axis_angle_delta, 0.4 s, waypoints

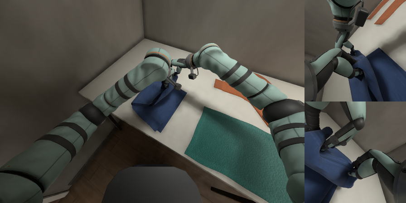R 633 -107 851, 13 16 -98, 63 75 21, 4, tips 13 27 105, 18 43 106, 3 44 107. L 543 -74 873, 5 -2 -100, -88 47 -6, 4, tips 13 -25 105, 18 -43 106, 2 -41 106. Base. Head 0 42. Camera 214 -1 1233, 54 0 -84, 0 -100 0

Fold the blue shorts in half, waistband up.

right position: -0.5 -0.9 -2.0; rotation: 0.75 -0.66 0.01 2.6; gripper: 0.0; thumb: 0.4 3.5 -1.7; index: -0.3 -2.0 -1.1; middle: 0.2 -1.5 -0.8
left position: -1.0 -1.2 -2.6; rotation: -0.51 0.71 -0.48 0.3; gripper: 0.0; thumb: 0.4 -3.4 -1.6; index: -0.3 2.4 -1.3; middle: 0.3 1.2 -0.7
base: 0.0 0.0 0.0
